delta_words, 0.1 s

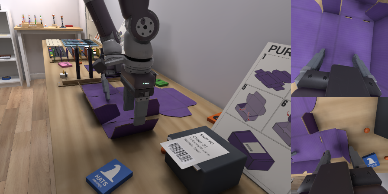R -15 250 458, -4 100 7, 45 8 -89, 61. L -75 298 679, 24 85 -47, -89 0 -45, 90. Base. Camera 318, 3 40 91, 100 -6 0

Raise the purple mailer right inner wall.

R left 1 down 8 away 4 tipaway 3 tipleft 2 close 9 L down 7 near 2 tipaway 0 open 1 B500500500
